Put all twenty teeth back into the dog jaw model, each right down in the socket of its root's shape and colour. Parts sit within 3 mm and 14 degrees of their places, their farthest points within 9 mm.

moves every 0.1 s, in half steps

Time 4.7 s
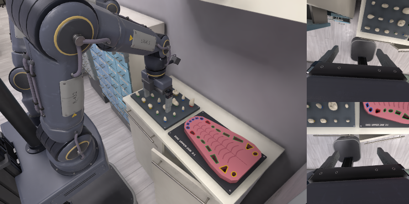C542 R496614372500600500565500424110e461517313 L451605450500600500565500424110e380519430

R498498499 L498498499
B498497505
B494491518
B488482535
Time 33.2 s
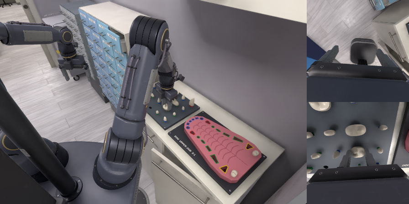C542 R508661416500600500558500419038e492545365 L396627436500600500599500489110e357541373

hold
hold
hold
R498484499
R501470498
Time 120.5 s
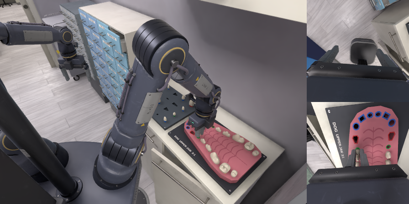C542 R540655365500600500581500558012e499539331 L396627436500600500599500489110e357541373

R498510499
R500510500
R501510498
R500510500
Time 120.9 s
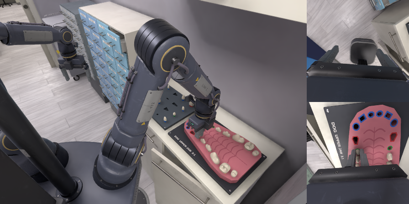C542 R540657365500600499581500558012e499539333 L396627436500600500599500489110e358541373

R498510499
R498510499
R500510500
R500514500
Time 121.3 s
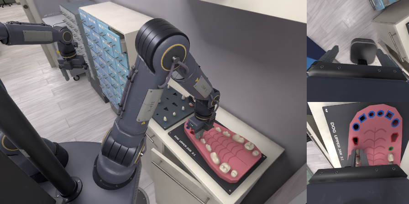C542 R540658365500600500581500558012e500539335 L396626436500600500599500489110e358541373

R500516500
R500514500
R500510500500500500510
R500506500
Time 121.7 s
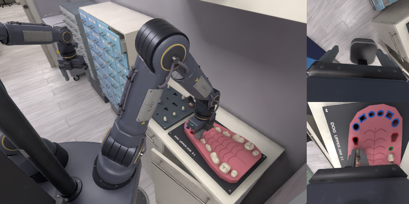C542 R540658365500600500581500558012e500540335 L396627436500600500599500489110e358541373

R500502500
R499500497
R497494497
hold
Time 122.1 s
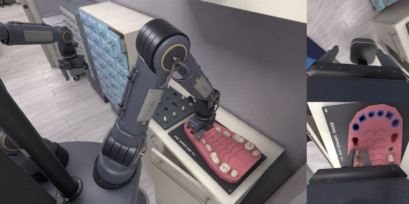C542 R540658365500600500581500558022e500540335 L396626436500600500599500489110e357541373

hold
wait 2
R499482497
R497466501
R488454517
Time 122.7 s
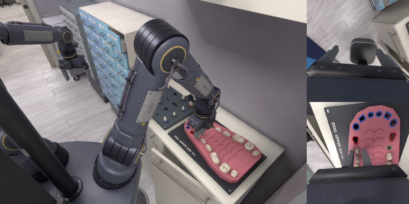C542 R540655365500600500581500558022e499539331 L396627436500600500599500489110e357541373

R476452538500500500506
R462460563
R452472579
R445486589
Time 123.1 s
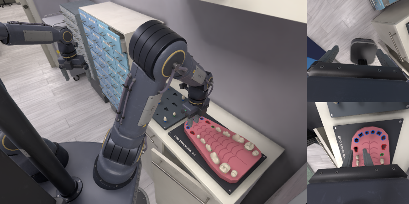C542 R533647377500600500581500558028e497538328 L396627436500600500599500489110e358541373

R443496593
R444508591
R448518586
R455532569e489510576
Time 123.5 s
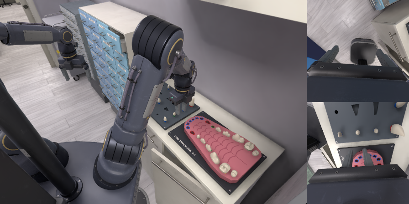C542 R522649396500600499581500558028e498539341 L396627436500600500599500489110e357541373

R466542552
R480546527
R492546510
R500536500
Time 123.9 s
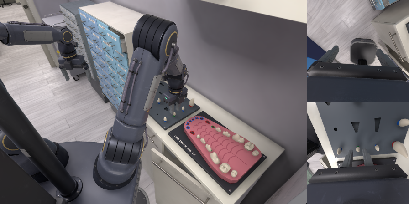C542 R517658403500600499581500558028e496542354 L396627436500600500599500489110e357541373

R501524498
R499512497
hold
hold
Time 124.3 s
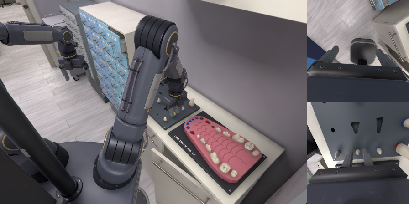C542 R517662403500600500581500558028e497543356 L396627436500600500599500489110e357541373

hold
R499498497500500500472
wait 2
R500498500
hold
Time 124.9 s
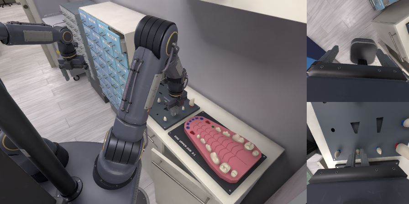C542 R517661403500600499581500558012e497543356 L396627436500600500599500489110e357541373

hold
hold
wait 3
R499482497
R501464498
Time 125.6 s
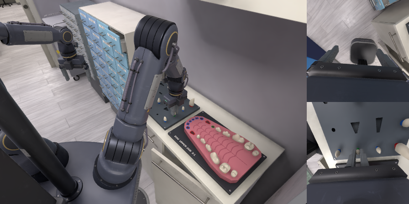C542 R517659403500600499581500558012e497543356 L396627436500600500599500489110e357541373

R511448491
R525444483
R551444469
R574450455
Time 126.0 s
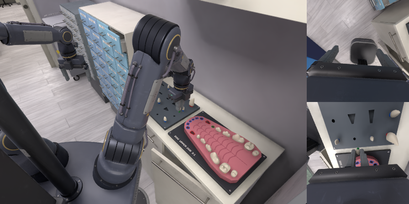C542 R525648399500600500581500558012e497540346 L396627436500600500599500489110e357541373

R590462446
R593472443
R593484443
R592494447
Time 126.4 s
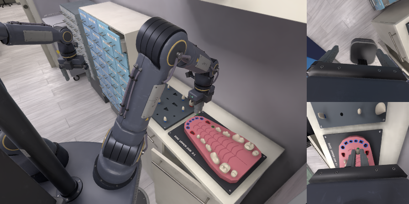C542 R544643387500600500581500558012e500540340 L396627436500600500599500489110e357541373

R585506448
R577516454
R551526469
R532534479
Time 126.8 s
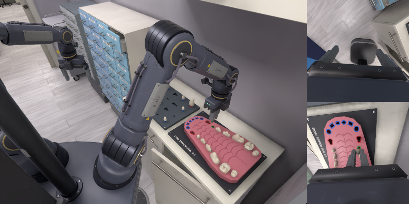C542 R558648379500600500581501558012e504543344 L396627436500600500599500489110e357541373

R515532488
R504522495
R498510499
hold
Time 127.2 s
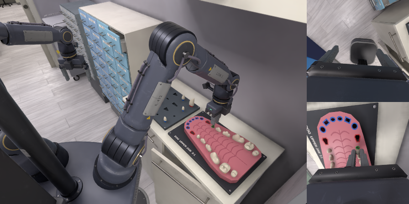C542 R560652379500600500581500558012e506545347 L396627436500600500599500489110e357541373

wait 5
R496498499
hold
hold
hold
R501500498
R501504498
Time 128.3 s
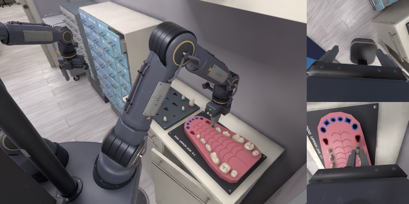C542 R559652379500600499581500558012e506545347 L396627436500600500599500489110e357541373

R501508498
R499508497
R499508497
R498508499
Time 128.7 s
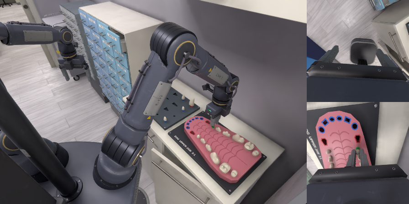C542 R560654378500600499581500558012e507545348 L396627436500600500599500489110e357541373

R500510500
R498510499
R499510497
R499510497
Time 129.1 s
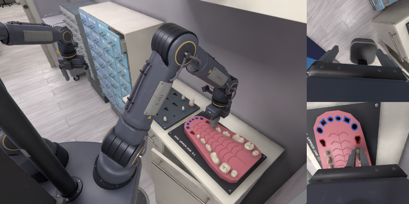C542 R559656378500600499581500558012e508546349 L396627436500600500599500489110e357541373

R501510498
R500508500
R498508499
R499508497
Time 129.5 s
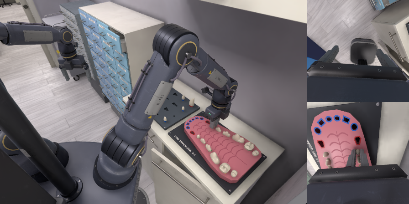C542 R559658379500600499581500558012e509547351 L396627436500600500599500489110e357541373

R499510497
R499516497
hold
R499510497
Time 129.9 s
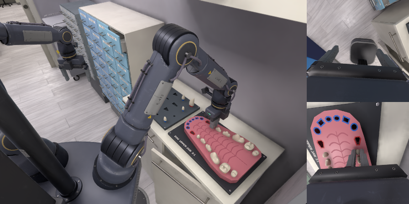C542 R560658379500600500581500558012e509547351 L395627436500600500599500489110e358541373

R499506497500498500510
R499502497
R499500497
hold
